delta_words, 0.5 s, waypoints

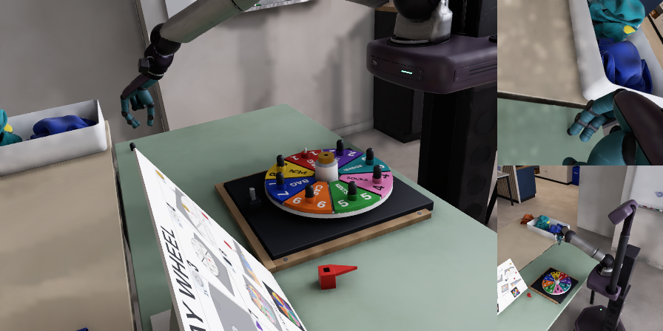R -336 355 1042, 1 100 1, -98 1 17, 26, tips 15 26 124, 24 67 125, 6 67 126, -10 40 66, -21 40 59. Base. Camera 448, -6 45 89, 99 12 0

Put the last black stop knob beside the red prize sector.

R left 59 down 42 away 33 tipaway 0t500500500i500501500m500500500r500500500l500500500 B500500500
